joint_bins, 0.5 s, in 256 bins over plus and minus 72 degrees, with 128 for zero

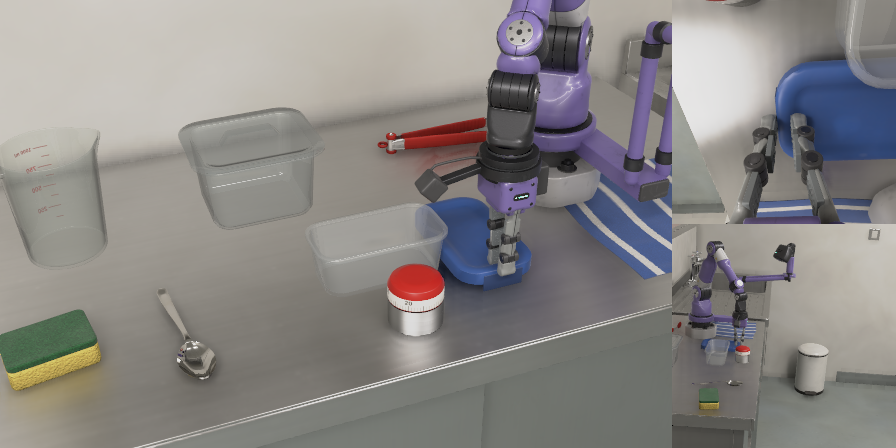R joints -48 16 125 0 39 48, 176 197 38, 0 0 -100, 0 -100 0, 11. Camera 605 927 607, -26 -81 -53, -94 33 -4

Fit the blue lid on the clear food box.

125 114 127 128 143 131 20
